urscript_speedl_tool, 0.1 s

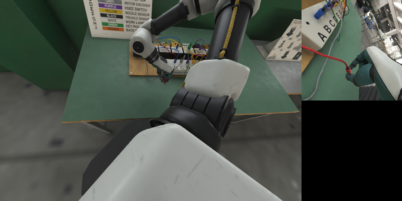R 130 439 322, 17 94 -30, 98 -17 1, 2, tips 15 35 125, 15 60 126, 7 45 63, -10 43 56, -22 42 51. Base. Head -50 60. Camera 524, 11 91 40, 99 -12 0

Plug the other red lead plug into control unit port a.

speedl(in_tool([0.037, 0.016, -0.055, 0.03, 0.61, 0.38]), a=5)
rq_move(255)
set_thumb([0.000, 0.000, 0.000])
set_index([0.000, 0.000, 0.000])
set_middle([0.000, 0.000, 0.000])
set_ring([0.002, 0.004, 0.013])
set_little([0.000, 0.000, 0.000])
set_base([0.000, 0.000, 0.00])
set_head([0.00, 0.00])
